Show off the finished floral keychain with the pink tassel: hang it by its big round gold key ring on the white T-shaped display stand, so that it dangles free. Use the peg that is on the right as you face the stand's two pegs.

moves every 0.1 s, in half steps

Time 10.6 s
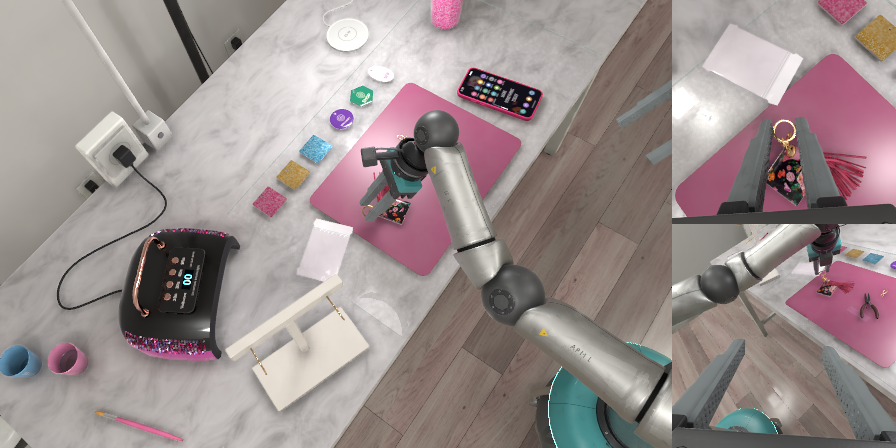C564 R600687370422554469485532593080e695702383 L497737366452586486473500596023e551701314

L510516499
L511516501
L512516504
L508516504500500500497
L504512505
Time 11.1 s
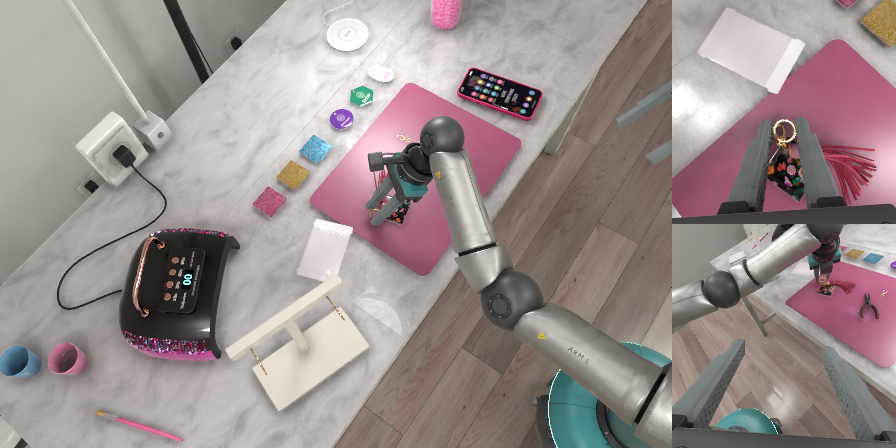C564 R600687370422554469485532593080e695702383 L499741366452586486473500596023e551705313

L503508503500500500509
hold
hold
hold
hold
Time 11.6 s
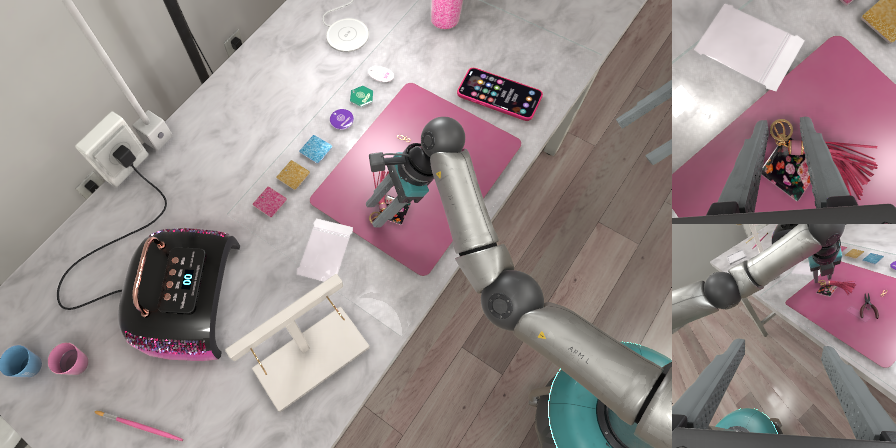C564 R600687370422554469485532593080e695702383 L500742367452586486473500596032e551706314

hold
hold
hold
hold
hold
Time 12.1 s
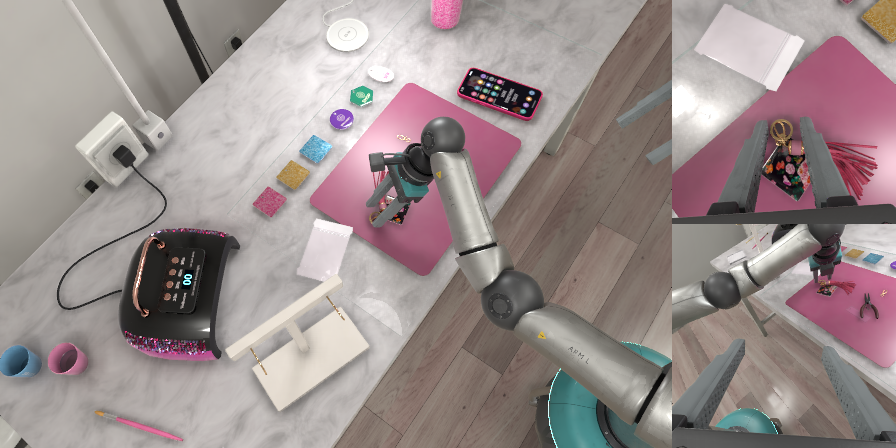C564 R600687370422554469485532593080e695702383 L500742367452586486473500596032e551706314

hold
hold
hold
hold
hold
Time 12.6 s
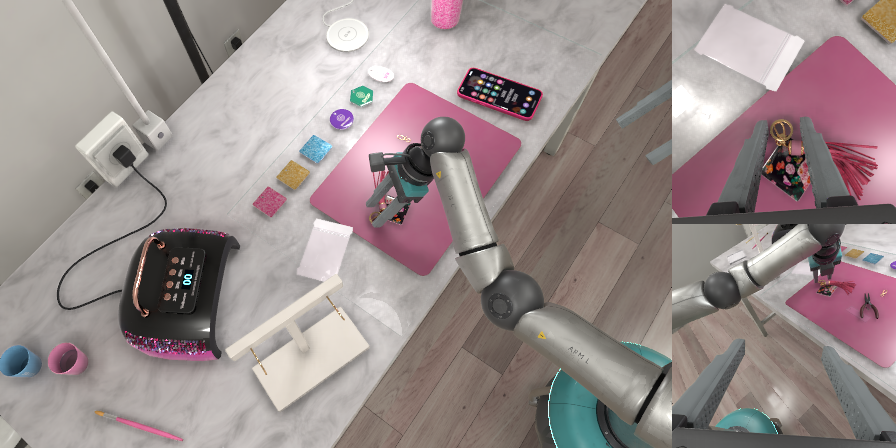C564 R600687370422554469485532593080e695702383 L500742367452586486473500596032e551706314

hold
hold
hold
L498500501500504500500
L497502499500506500500
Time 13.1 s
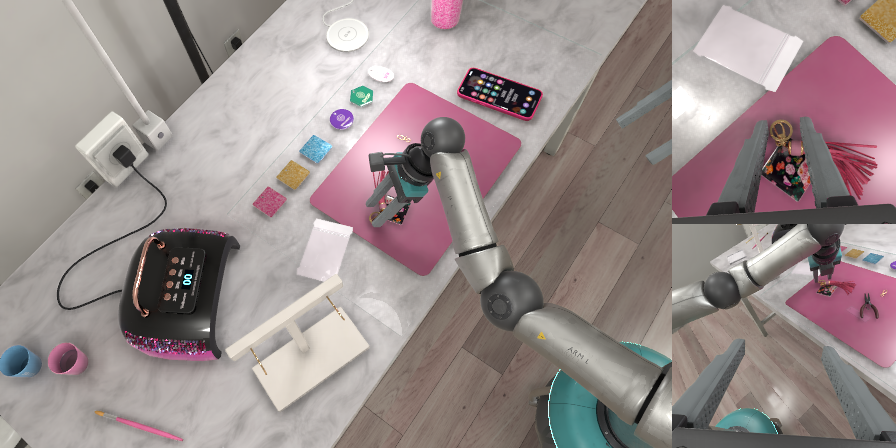C564 R600687370422554469485532593080e695702383 L499742367452586487474500597032e551706313

L499504496500508500500
L501504496500510500500
L499510496
L497514499
L500512500
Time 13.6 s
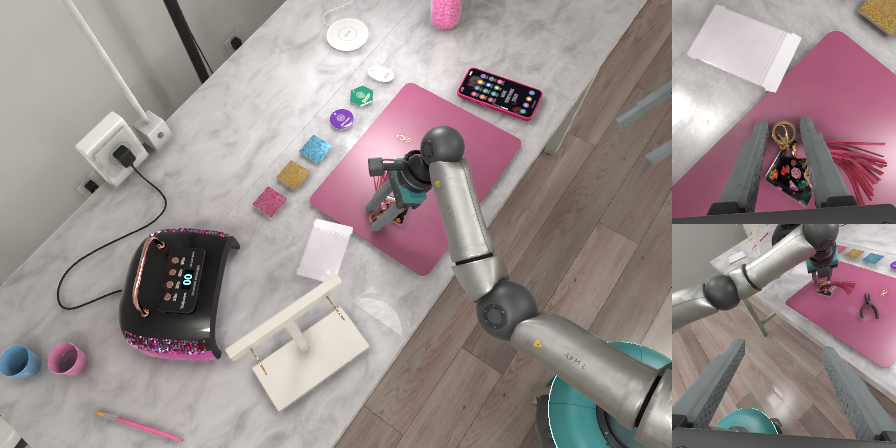C564 R600687370422554469485532593080e695702383 L499744366451586489479500598032e549709310

hold
hold
hold
L500498500500500500497
hold
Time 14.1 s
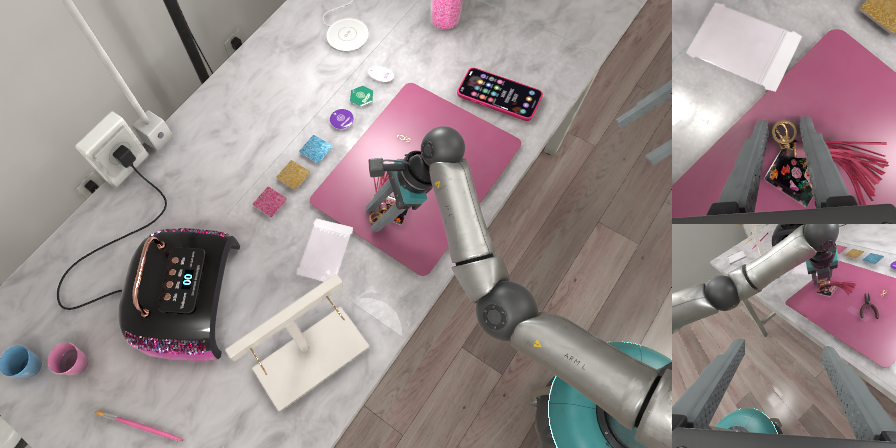C564 R600687370422554469485532593080e695702383 L499744366451586489479500598029e549709310

hold
L500500500500500500497
hold
L500500500500500500497
hold
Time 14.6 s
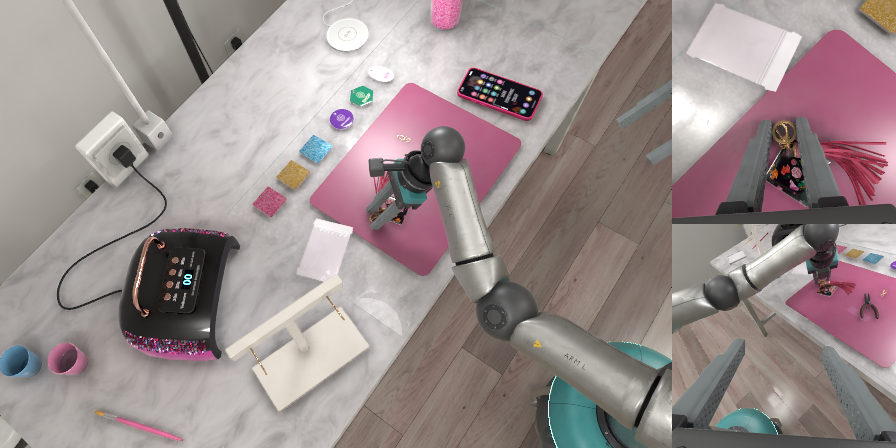C564 R600687370422554469485532593080e695702383 L499744366451586489479500598025e549709310

L500500500500500500497
hold
hold
L500500500500500500497
hold
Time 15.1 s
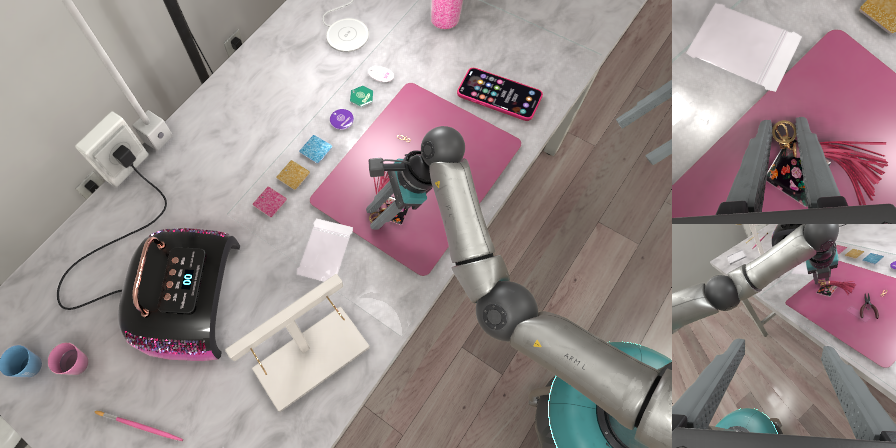C564 R600687370422554469485532593080e695702383 L499744366451586489479500598024e549709310

hold
hold
hold
hold
hold
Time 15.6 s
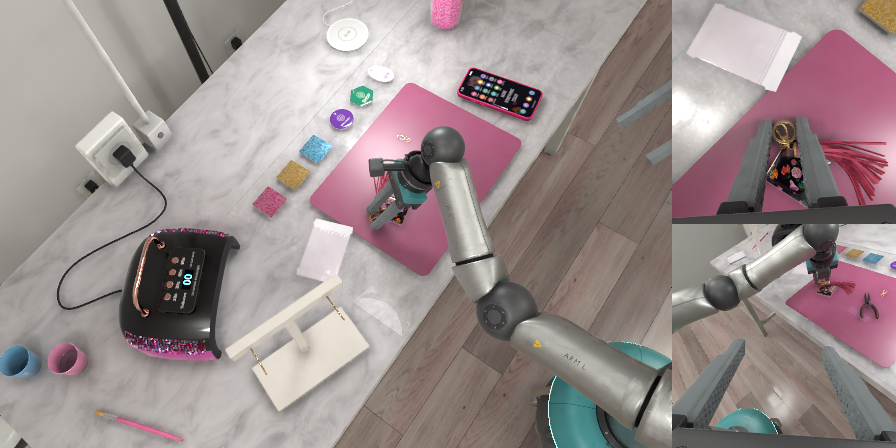C564 R600687370422554469485532593080e695702383 L499744366451586489479500598024e549709310

hold
hold
hold
hold
hold
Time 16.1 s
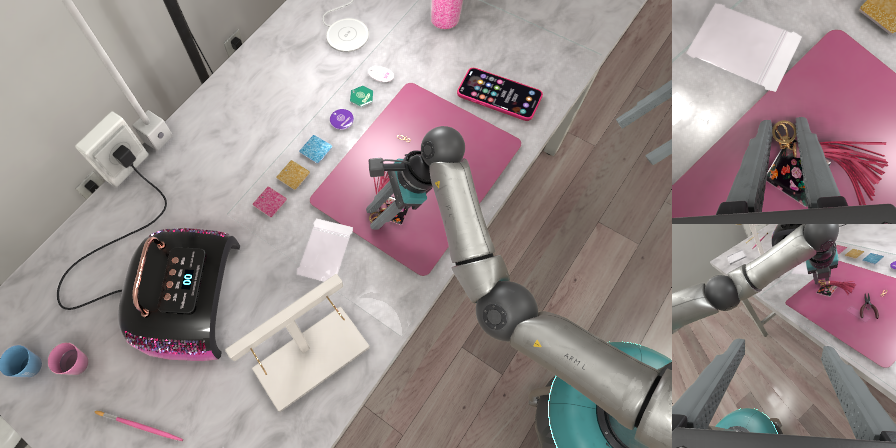C564 R600687370422554469485532593080e695702383 L499744366451586489479500598024e549709310

hold
hold
hold
hold
hold
